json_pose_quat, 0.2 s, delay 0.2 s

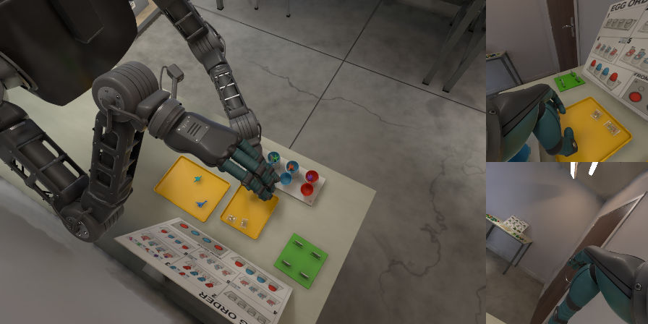R 587 -119 521, 50 1 -87, 87 0 50, 96, tips 15 -12 123, 21 106 124, 4 106 125, -13 107 122. L 512 -2 58, -6 -41 -91, -99 13 0, 18, tips 17 -24 107, 17 -70 108, 6 -44 74, -10 -40 66. Base. Camera 729 -289 995, -29 35 -89, 85 53 -7
{"right": {"position": [0.587, -0.119, 0.521], "rotation": [0.180, 0.682, 0.685, 0.184], "gripper": 0.096, "thumb": [0.015, -0.012, 0.123], "index": [0.021, 0.106, 0.124], "middle": [0.004, 0.106, 0.125], "ring": [-0.013, 0.107, 0.122]}, "left": {"position": [0.512, -0.002, 0.058], "rotation": [0.159, 0.644, -0.735, 0.138], "gripper": 0.018, "thumb": [0.017, -0.024, 0.107], "index": [0.017, -0.070, 0.108], "middle": [0.006, -0.044, 0.074], "ring": [-0.010, -0.040, 0.066]}, "base": [0.000, 0.000, 0.000]}

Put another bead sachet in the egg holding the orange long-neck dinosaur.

{"left": {"position": [0.517, -0.060, 0.037], "rotation": [0.094, 0.658, -0.742, 0.087], "thumb": [0.017, -0.023, 0.107]}}
